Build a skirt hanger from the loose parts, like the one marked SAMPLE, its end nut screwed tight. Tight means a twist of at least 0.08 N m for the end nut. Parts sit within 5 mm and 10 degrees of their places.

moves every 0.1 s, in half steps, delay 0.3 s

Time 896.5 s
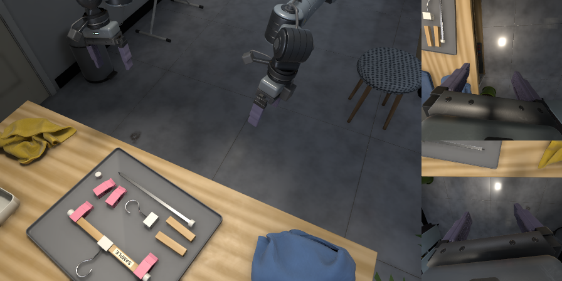C553 R418652438508599486404512527094e474606511 L527659393481598498562514577094e576609472

hold
B500500503
B500500512
B501499525
B501499537
B501499548
B501499557
B502499565
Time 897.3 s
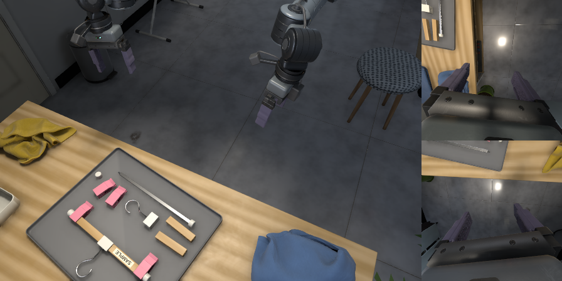C553 R422652431509599486403512522094e475606508 L533659392481598497558514581094e577609473

B502498570
B502498574
B502498576
B502499576
B502499573
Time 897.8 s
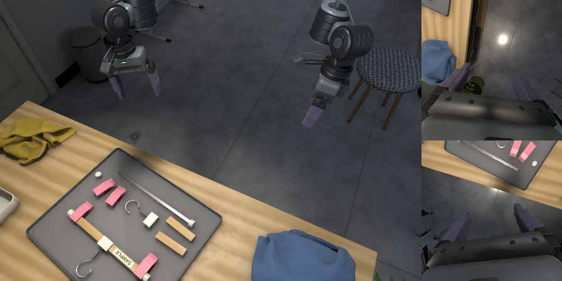C553 R445652404512599489401511498094e478606492 L563659392482598493537514592094e586609481

B502499569
B501498562
B501498554
B501499544
B501500533
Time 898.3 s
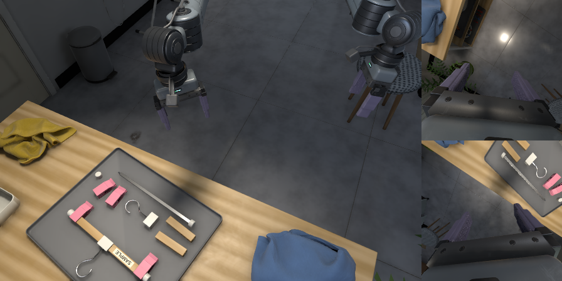C553 R480652380514599492405511471094e487606473 L596659401484598488510514599094e594609493

B501500521
B500500509
hold
hold
hold
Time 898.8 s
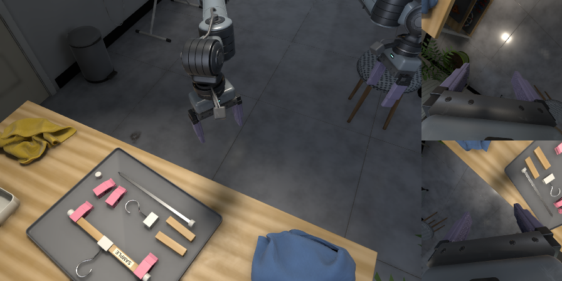C553 R498652373515599494410511459094e494606465 L611659409486598486497514599094e597609500

hold
R496500500499494506460 L498500499499502497460
R491498500497484514460 L497498496496506494460
R486496497495472524460 L495496493492510489460
R481494497494462530500 L493494492489514486500
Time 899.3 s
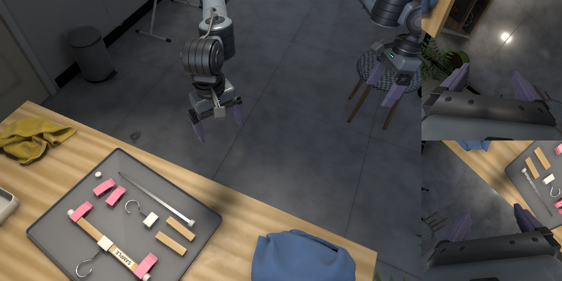C553 R498652373515599494410511458094e494606465 L611659409487598486497514599094e597609501

R477492497495448538460 L491494491488520483460
R475490496498434544460 L490492488486524479464
R474488494501428543460 L488490483482528473500
R474486494504424540463 L487486480479532470500
R475486492508422538500 L487486482480536468500
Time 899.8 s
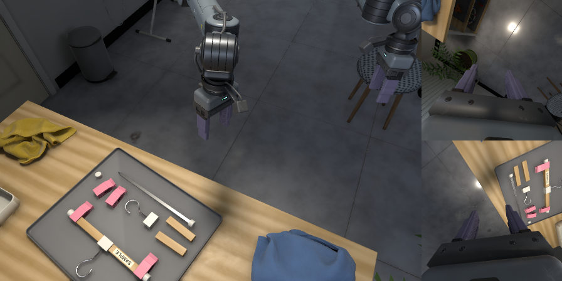C553 R493650372489599490432485428055e481607465 L609657407497598479513522597054e599610504

R478486491510422538500 L485486481479538465500
R478486491508424538500 L486486479480538463500
R478484491509424536500 L486486479483536462500
R479484489511424537500 L484484479483536462500
R479484487512424539500 L482482478483536462500
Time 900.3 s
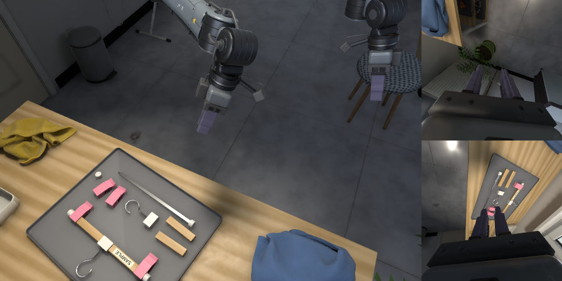C553 R486647370463590477506477403017e463602461 L605654401516590459551528581040e611611510

R477484488511424541500 L480482477486536462500
R479482487508424542500 L480482477487536460500
R480482486508426542500 L477480475487536460500
R482482487509428545500 L474480476487534460500
R481482488508430547500 L472478475488532458500
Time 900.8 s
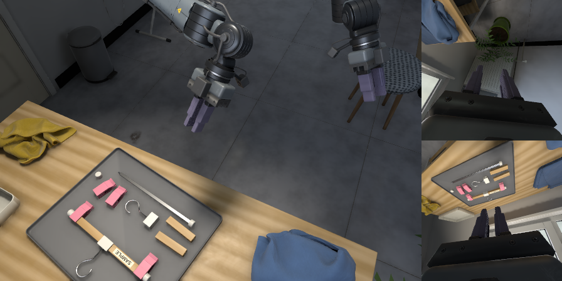C553 R480642367456577454574502433017e446594459 L600649395528573438583513554040e629606503

R480482490506432546500 L471476474488532458500
R480486490506436546500e453400465 L467474472488530461500
R481488493504438545500e465426485 L467476472490528462500
R484488496504436547500e470442496 L463472470491528460500
R480484495503434553500e475450501 L456468467489530459500
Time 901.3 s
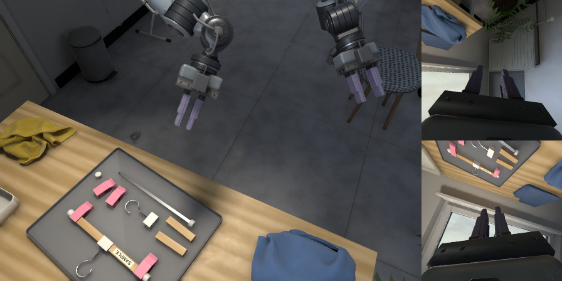C553 R475637364464563431590544493017e427569448 L593643389531552421595482525040e633601491

R480482490501432556500 L450464461488530456500
R482482491499432555500 L446464460488530456500
R479482492498434557500 L445464459489528459500
R480482495495434558500 L445464461488526461500
R480482495495434558500 L445464461489524463500
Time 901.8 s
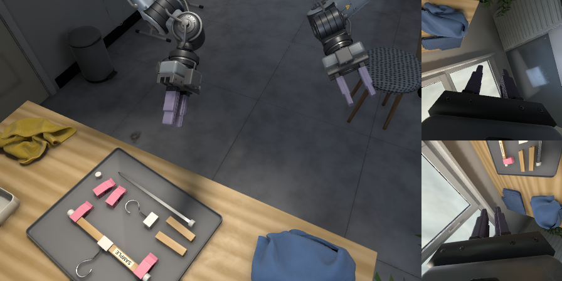C553 R470632362485552416548578540017e419552447 L581634379524532408584446503040e629597481

R480484495495434558500 L445464461490522466500e482478460
R480484495494434557500 L444464461489522468500e482474460
R479482496494434557500 L445464461491520469500
R479484498494434557500 L445464463493520470500
R476484499495432555500 L444464461492520471500
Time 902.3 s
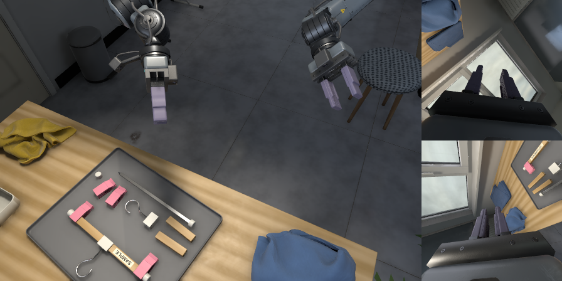C553 R464628360512548413472586543017e411543454 L566624368510516402559420493040e623592470

R476484499495432555500 L445466461491518473500
R473484500495432555500 L445466463491518473500
R473484500495430554500 L445466461491518473500
R472484502499430551500 L445464461492518476500e477466466
R470484503502430550500 L445466463493518479500e476466468
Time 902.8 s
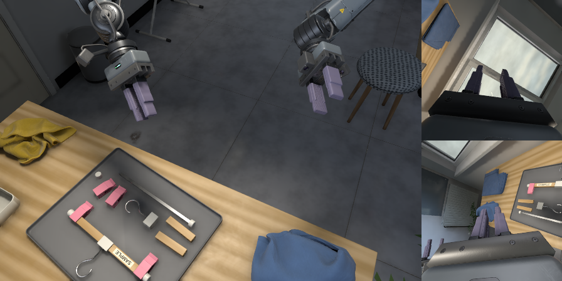C553 R458623359537557426417555501017e407535462 L550615358495507400533406492040e617586461

R467484504502428550500 L447466462493516479500e473470473
R469486504504432547500 L451472469492514480500e473474478
R471488504507442539500 L458474472493512483500
R479492503506454532500 L468480479496510487500
R484494501504468522500 L477484484498508490500
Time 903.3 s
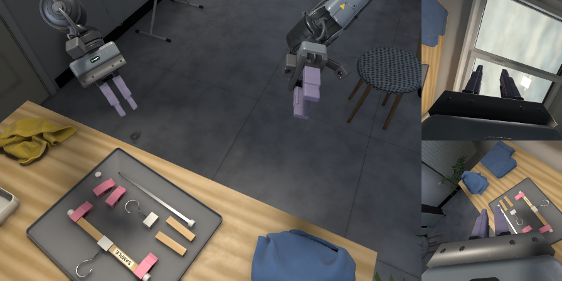C553 R449619360545577455419513442017e407532461 L535605347480501402511401497040e610577453

R490498502502480514500 L485492490499506493500
R496500500501492507500 L492494494
R497502501501498503500
hold
hold
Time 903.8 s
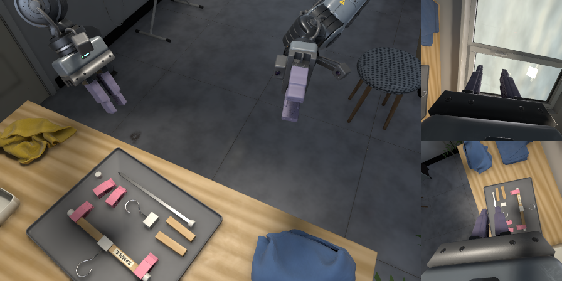C553 R445616361539587471441500419017e411531452 L528601343473500404500400500040e606573450

hold
R500502500 L500502500
R500508500e502500496 L500508500e497508501
R500514500e502508496 L499516502e498516499
R500520500e501520498 L499522502e500522500
R502528501e500528500 L500526500498500499500e501528498
R500534500e500534500 L501534498e501534498
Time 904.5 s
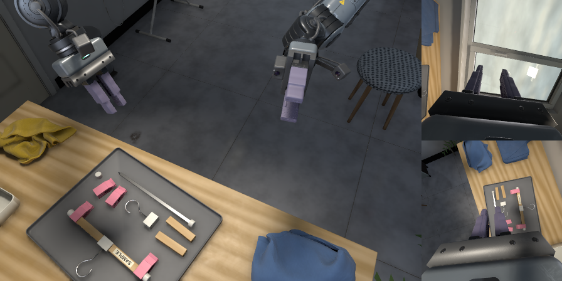C553 R444618361539588472441500419017e411531451 L528602343473500404500400500040e605573450

R500540500e500542500 L500540500e500542500
R500546500e501544498 L500546500e499544502
R500552500e501546498 L500552500e496546503
R500552500e501546498 L500554500e494548504
R500546500e501544498 L499546502e499546502
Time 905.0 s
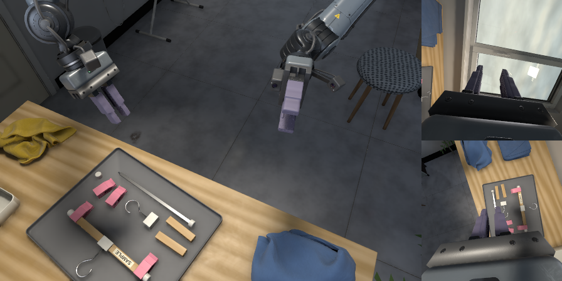C553 R444626361539588472441500419017e411539451 L528610343473500404500400500040e605582450

R500544500e500544500 L500542500e500542500
R500542500e500542500 L501540498e500542500
R499542502e500542500 L500542500e500542500
R500542500e500542500 L499542502e500542500
R500540500e500542500 L500540500e503540499
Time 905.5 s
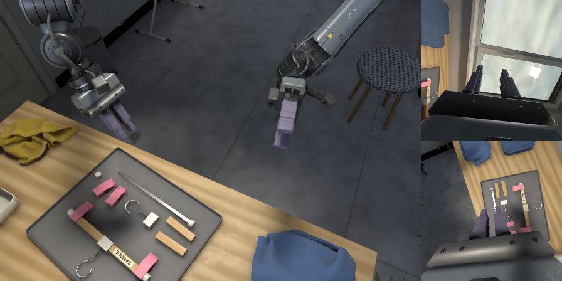C553 R444639361539588472441500419017e412551451 L528624343473500404500400500040e604594450

R500540500e500542500 L500540500e503542499
R500544500e500544500 L501544498e500544500
R500546500e501544498 L500546500e499544502
R500542500e500542500 L500542500e500542500
R500538500e500542500 L500538500e503540499
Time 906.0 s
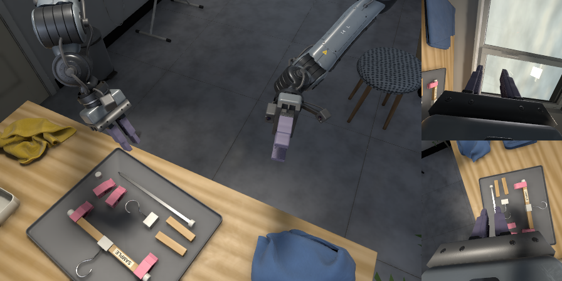C553 R444651361539588472441500419017e412563451 L528635343473500404500400500040e604606450

R500540500e500542500 L500540500e500542500
R500542500e500542500 L500542500e500542500
R500544500e501542498 L500544500e500542500
R500542500e500542500 L500542500e500542500
R500542500e500542500 L500542500e500542500
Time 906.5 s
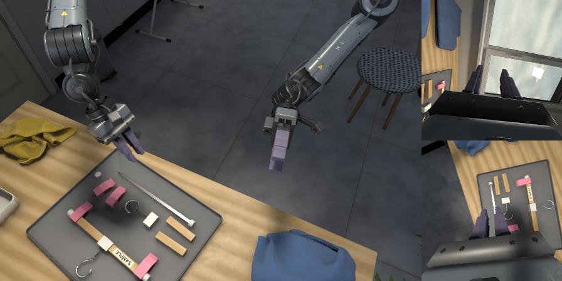C553 R444663361539588472441500419017e412575451 L528647343473500404500400500040e604618450

R499540502e500542500 L500540500e502540501
R500542500e500542500 L500542500e500540500
R500540500e500540500 L500540500e500540500
R500538500e500540500 L500540500e500540500
R500540500e500540500 L500540500e500540500
